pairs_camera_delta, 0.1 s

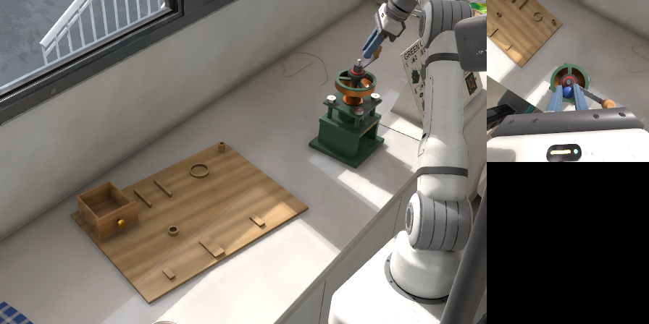R 343 -308 1798, -45 68 58, 5 -63 77, 21. Base. Camera 1233, 2 -77 -64

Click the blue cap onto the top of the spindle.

position x=-4 y=+1 z=+2 grip=-20 | base forward=+0 left=+0 turn_left=+0.0
